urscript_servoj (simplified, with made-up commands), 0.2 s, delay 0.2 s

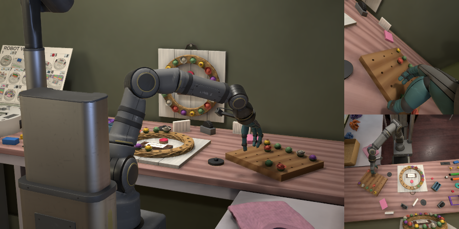R joints -2 21 -46 93 41 42 -42, 495 -263 870, 0 0 -100, 94 -33 0, 49, tips 13 8 104, 20 70 105, 6 70 105. Torso joints 366. Base. Camera -1025 -683 1381, 88 41 -25, 42 -91 0
servoj([-0.0264, 0.3741, -0.8014, 1.6246, 0.7129, 0.7260, -0.7360])
rq_move(100)
set_thumb([0.013, 0.008, 0.104])
set_index([0.020, 0.070, 0.105])
set_middle([0.006, 0.070, 0.105])
set_torso([0.366])
set_base([0.000, 0.000, 0.0000])

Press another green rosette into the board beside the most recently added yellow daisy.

servoj([0.1848, 0.5701, -0.7361, 1.4439, 0.8519, 0.7601, -0.8028])
rq_move(102)
